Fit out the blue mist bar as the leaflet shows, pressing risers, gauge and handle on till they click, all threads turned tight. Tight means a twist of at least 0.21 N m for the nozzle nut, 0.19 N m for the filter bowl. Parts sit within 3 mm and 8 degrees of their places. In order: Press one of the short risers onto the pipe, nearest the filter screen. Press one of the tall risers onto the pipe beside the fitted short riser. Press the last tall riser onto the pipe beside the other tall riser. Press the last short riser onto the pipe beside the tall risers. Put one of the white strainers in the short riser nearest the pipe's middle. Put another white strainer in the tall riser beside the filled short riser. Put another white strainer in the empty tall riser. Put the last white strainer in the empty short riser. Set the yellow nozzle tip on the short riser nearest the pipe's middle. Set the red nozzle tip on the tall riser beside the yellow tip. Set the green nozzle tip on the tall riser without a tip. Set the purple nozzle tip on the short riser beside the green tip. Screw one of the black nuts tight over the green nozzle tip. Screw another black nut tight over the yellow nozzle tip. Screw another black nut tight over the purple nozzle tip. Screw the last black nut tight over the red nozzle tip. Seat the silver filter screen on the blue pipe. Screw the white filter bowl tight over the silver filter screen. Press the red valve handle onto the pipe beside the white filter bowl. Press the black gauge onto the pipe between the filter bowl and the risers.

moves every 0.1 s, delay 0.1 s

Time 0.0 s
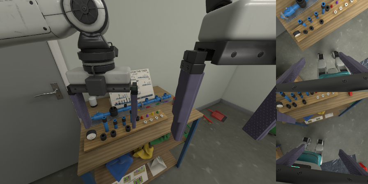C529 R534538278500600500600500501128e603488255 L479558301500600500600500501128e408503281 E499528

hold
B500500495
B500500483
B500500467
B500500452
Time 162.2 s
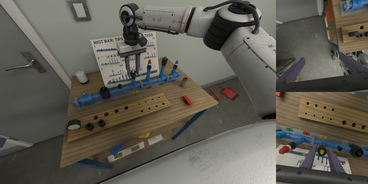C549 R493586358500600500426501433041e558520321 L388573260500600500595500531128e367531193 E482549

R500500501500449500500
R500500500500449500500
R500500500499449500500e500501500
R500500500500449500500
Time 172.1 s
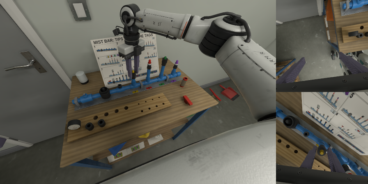C549 R493586358500600500567500574030e558525322 L388573260500600500595500531128e367531193 E482549

hold
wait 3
R500500500500511500500
R500500500500524500500
R500500500500537500500
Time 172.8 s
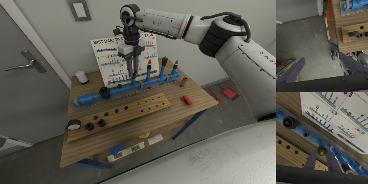C549 R493586358500600500579500561030e558525322 L388573260500600500595500531128e367531193 E482549

R500500500500546500500
R500500500500550500500
R500500500500551500500
R500500500500552500500e500495499
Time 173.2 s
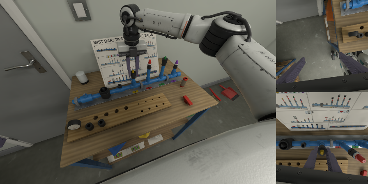C549 R493586358500600500600500491030e558524322 L388573260500600500595500531128e367531193 E482549

R500500500500552500500
R500500500500551500500
R500500500500551500500
R500500500500551500500
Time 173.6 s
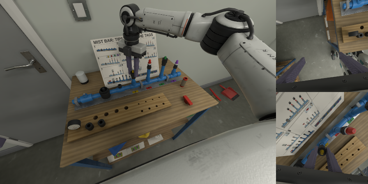C549 R493586358500600500571500429030e558522321 L388573260500600500595500531128e367531193 E482549

R500500500500551500500
R500500501500551500500
R500500500500552500500
R501500500500552500500e501494499
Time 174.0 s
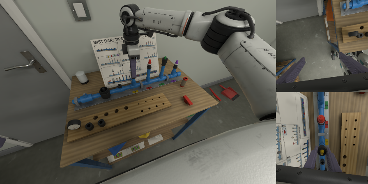C549 R492586358500600500489500401030e558522321 L388573260500600500595500531128e367531193 E482549

R501500500500551500500
R500500500500551500500
R500500501500551500500
R500500501500551500500
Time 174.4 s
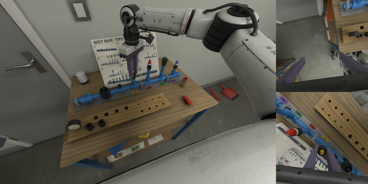C549 R492586358500600500422500438030e558520321 L388573260500600500595500531128e367531193 E482549

R500500500500552500500
R501500500500552500500
R501500500500551500500
R500500500500551499500e498493498
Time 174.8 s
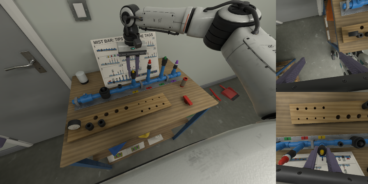C549 R493586358500600500401500512030e558518320 L388573260500600500595500531128e368531193 E482549

R500500500500551499500
R501500500500551500500
R501500500500552500500
R501500500500552500500
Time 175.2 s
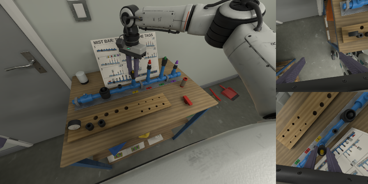C549 R493586358500600500439500579030e557516320 L388573260500600500595500531128e368531193 E482549

R500500500500551500500
R500500500500551500500
R500500500500548500511
R500500500500529500500
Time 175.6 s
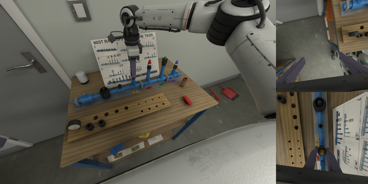C549 R493586358500600500503500600030e557514319 L388573260500600500595500531128e368531193 E482549

R501500500500510500500
Re498497499
hold
R499500500
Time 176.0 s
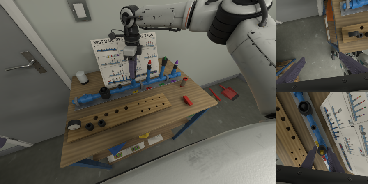C549 R493586358500600500521500598041e557514319 L388573260500600500595500531128e367531192 E482549

R499500500500497500500
R500500500500488500500
R500500500500477500500
R500500500500463500500
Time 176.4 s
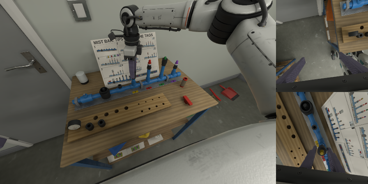C549 R493586358500600500508500600041e557514319 L388573260500600500595500531128e368531193 E482549

R500500500500453500500
R500501500500449500500
R500500500500448500500
R500500501500447500500
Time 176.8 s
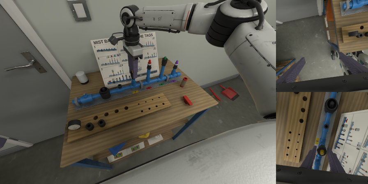C549 R493587358500600500440500580041e557517320 L388573260500600500595500531128e367531193 E482549

R500500500500447500500e500501500
R500500500500448500500
R500499500501448500500
R500500500501447500500
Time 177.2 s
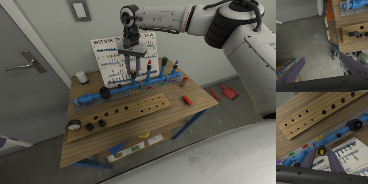C549 R493586358500600500400500501041e558518320 L388573260500600500595500531128e368531193 E482549

R500500500500447500500
R500501500500448500500
R500501500500448500500
R500500500500447500500
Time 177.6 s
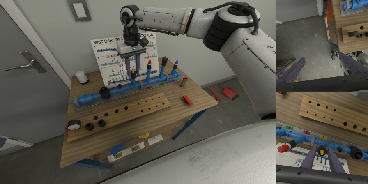C549 R493586358500600500430500428041e558520321 L388573260500600500595500531128e367531193 E482549

R500500500500447500500
R500500500500448500500
R500500500500448500500
R500500500500447500500
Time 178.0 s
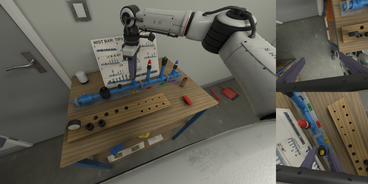C549 R493586358500600500494500400041e558522321 L388573260500600500595500531128e367531193 E482549

R500500500500447500500e500500500
R500500500500448500500
R500500500500448500500
R500500500500447499500
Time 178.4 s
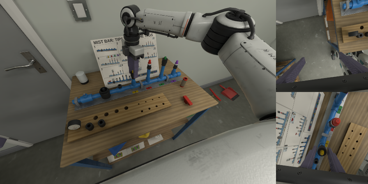C549 R493586358499600500569500427041e558523321 L388573260500600500595500531128e367531193 E482549

R500500500500447500500
R499500500500448500500
R500500500500448500500
R500500500500447500500
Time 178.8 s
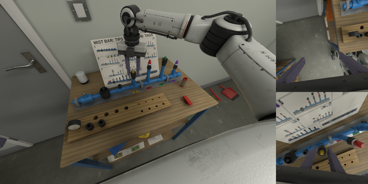C549 R492586358500600500599500510041e558525322 L388573260500600500595500531128e367531193 E482549

R500500500500451500500
R500500500500470500500
R500500500
hold
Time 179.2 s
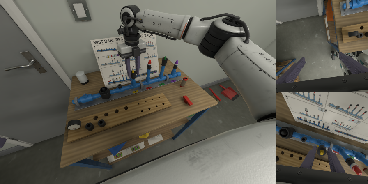C549 R493586358500600500584501554041e558526322 L388573260500600500595500531128e367531193 E482549

R500500500500500500460
hold
hold
hold
hold
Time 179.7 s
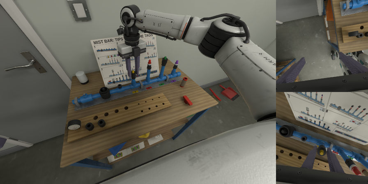C549 R493586358500600500584500554031e558526322 L388573260500600500595500531128e368531193 E482549

hold
hold
hold
R501500500500511500500
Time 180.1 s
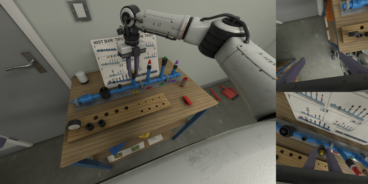C549 R493586358500600499585501552031e558526322 L388573260500600500595500531128e368531193 E482549

R501500500500524500500
R500500500500537499500e501495498
R500500500500547499500
R500500500500551500500
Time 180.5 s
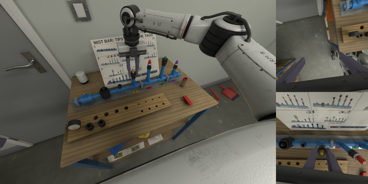C549 R492586358500600500600500494031e558524322 L388573260500600500595500531128e367531193 E482549

R501500500500551500500
R501500500500551500500
R500500500500552500500
R500500500500552499500
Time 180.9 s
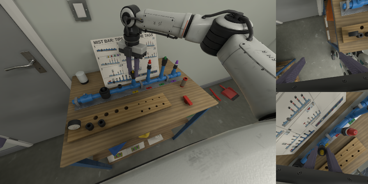C549 R493586358500600500565500424031e558523321 L388573260500600500595500531128e367531193 E482549

R500500500500552500500
R500500500500552500500e500494499
R500500500500552500500
R500500500500552500500
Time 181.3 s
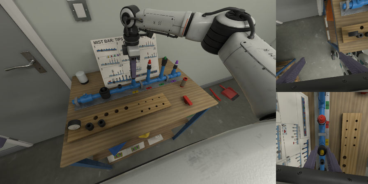C549 R493587358500600500491500400031e558522321 L388573260500600500595500531128e368531193 E482549

R500500500500551500500
R500500500500551500500
R500500500500552500500
R500500501500552500500
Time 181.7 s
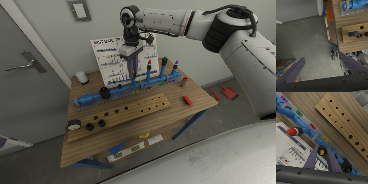C549 R493587358500600501429500430031e558521321 L388573260500600500595500531128e367531193 E482549

R500500501500550500500
R500500501500543500500
R500500501500535500500e500494498
R500500501500531500500
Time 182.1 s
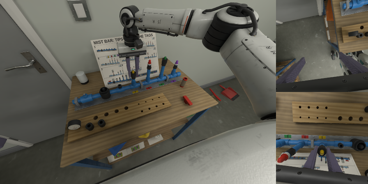C549 R492587358500600500401500488031e557519321 L388573260500600500595500531128e367531193 E482549

R500500501500531500500
R501500501500531500500
R501500501500531500500
R500500501500531500500
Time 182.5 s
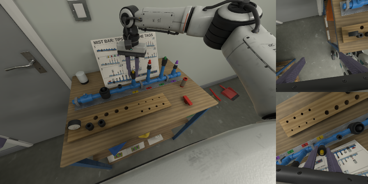C549 R493587358500600500408500539031e557518320 L388573260500600500595500531128e368531193 E482549

R500500501500530500500
R500500500500523500500
R500500500500516500500
R500500500500513500500
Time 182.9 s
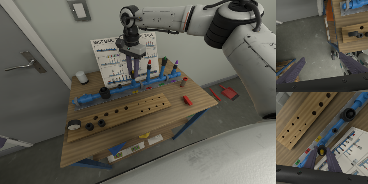C549 R493587358500600500423500563031e557517320 L388573260500600500595500531128e367531193 E482549

R500500500500512500500
R500500500500511500500
R500500500500511500500
R500500500500497500500
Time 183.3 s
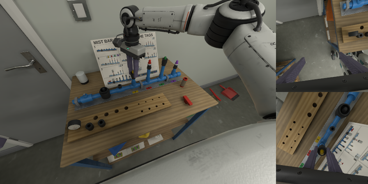C549 R493587358500600500433500574031e557517320 L388573260500600500595500531128e367531193 E482549

hold
hold
hold
hold
R500500500500511500500
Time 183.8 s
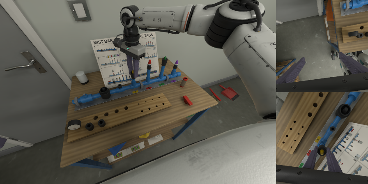C549 R493587358500600500431500572031e557517320 L388573260500600500595500531128e367531193 E482549

R500500500500522500500
R500500500500518500500
hold
hold
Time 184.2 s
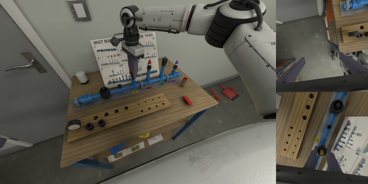C549 R493587358500600500445500584031e557517320 L388573260500600500595500531128e367531193 E482549

R500500500500514500500
R500500500500524500500
R500500500500517500500
R500500500500506500500
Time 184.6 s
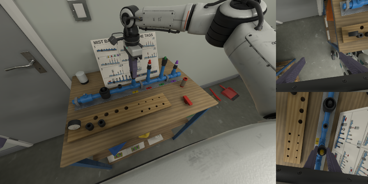C549 R493587358500600500464500593030e557516320 L388573260500600500595500531128e367531193 E482549

hold
hold
R500500500500502500516
hold
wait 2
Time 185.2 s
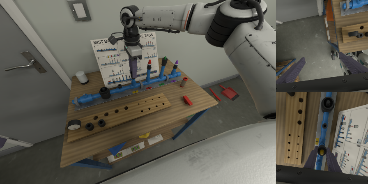C549 R493587358500600500466500594041e557516320 L388573260500600500595500531128e367531193 E482549

hold
hold
R500495500
R500486500
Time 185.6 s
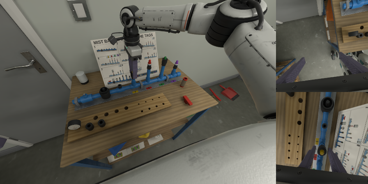C549 R493585358500600500467500594046e557516320 L388573260500600500595500531128e367531192 E482549

R498478498500494500500
R496474495500482500500
R492478487500471500500
R486486476500464500500
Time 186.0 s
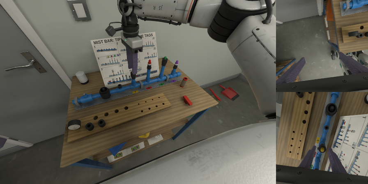C549 R491576356500600500444500583046e556512318 L388573260500600500595500531128e367531193 E482549

R482495469500460500500
R480502466500458500500
R480508465499458500500
R480512465499457500500
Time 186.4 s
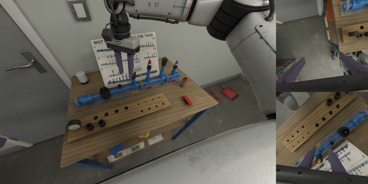C549 R482576341500600500405500533046e554512318 L388573260500600500595500531128e367531193 E482549

R480514466500457500500
R480515467500457500500e486505500
R480517467500457500500
R481517467499457500500
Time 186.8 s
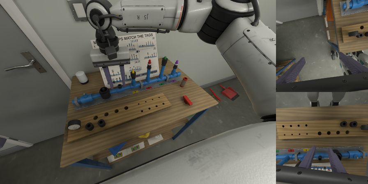C549 R473583326500600501406501466046e548515319 L388573260500600500595500531128e367531193 E482549

R481517467499457500500
R481517468500457500500
R481518468500458500500
R481519468499458501500
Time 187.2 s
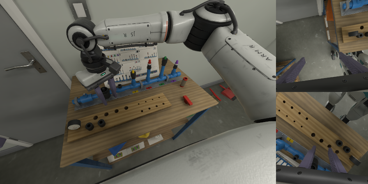C549 R465590311501600501447501415046e539520318 L388573260500600500595500531128e367531193 E482549

R481519468499457501500
R482520469500457500500
R485521474500462500500
R489520483500470501500
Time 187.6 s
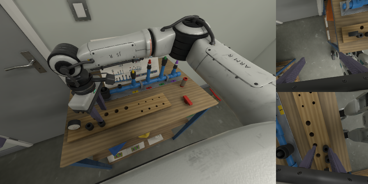C549 R456601297500600500514500401046e529526316 L388573260500600500595500531128e368531193 E482549

R494515490500481501500
hold
R500501500500499500500
hold
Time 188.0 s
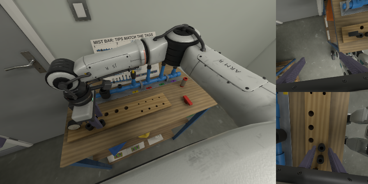C549 R455603295500600501525501403046e527528316 L388573260500600500595500531128e367531193 E482549

hold
R500508501499501500500
R499517502499502500500
R499520501
R500517500
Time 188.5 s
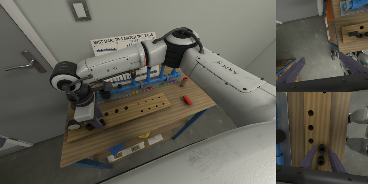C549 R455609296500600499523499403046e527532316 L388573260500600500595500531128e367531193 E482549

R500510500
hold
hold
R500500500500500500460
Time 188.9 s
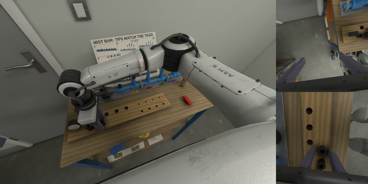C549 R455612296500600500523500403046e527533316 L388573260500600500595500531128e367531193 E482549

R501500500500500500460
R501500500500500500460
hold
R500500500500500500464
hold
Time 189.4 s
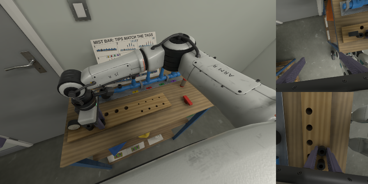C549 R455612296500600500523500403031e527533316 L388573260500600500595500531128e367531193 E482549

R500498501
R502490504
R504482509
R510477519
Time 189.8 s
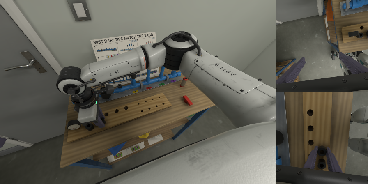C549 R457606299500600500524500403031e529531317 L388573260500600500595500531128e368531193 E482549

R516474530
R519473535
R521473537
R522474537
